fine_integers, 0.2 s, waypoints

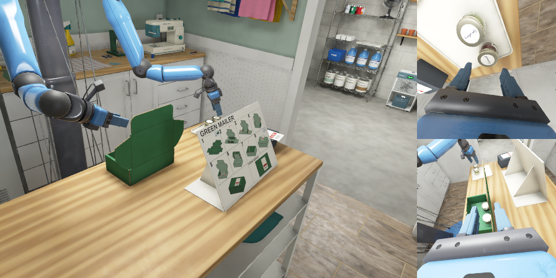R 589 -93 286, -6 87 -49, 100 6 -2, 36. L 459 578 97, 18 29 -94, -84 53 0, 64. Base. Camera 1361 -560 711, -56 67 -48, 74 67 8
58928,-9262,28557,-15288,-15994,-8713,3603,45851,57770,9736,-13629,24758,2393,6446,0,0,0

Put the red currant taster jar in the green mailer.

58947,-9203,28558,-15291,-15997,-8708,3603,45900,57832,8639,-13596,24771,2409,6446,19,0,0
